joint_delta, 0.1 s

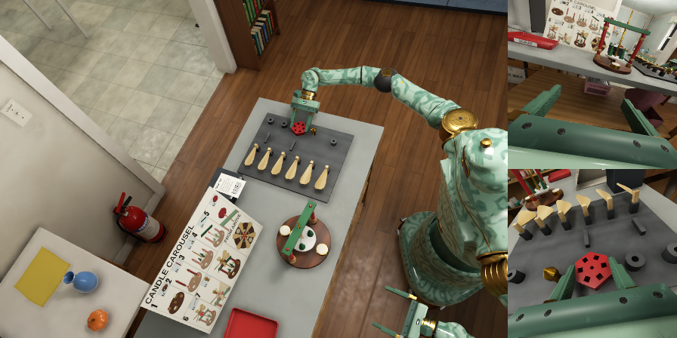R joints 98 61 -87 49 -61 90 -113, 647 -433 29, 36 74 -56, 90 -44 -1, 57. L joints -52 62 35 144 -49 -7 -69, 432 288 17, 87 -47 -17, -47 -88 3, 110. Torso joints 180. Base. Camera 598 398 1263, 18 -46 -87, -98 1 -20

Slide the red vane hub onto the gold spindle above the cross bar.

R503500500500498502502490 B500500500
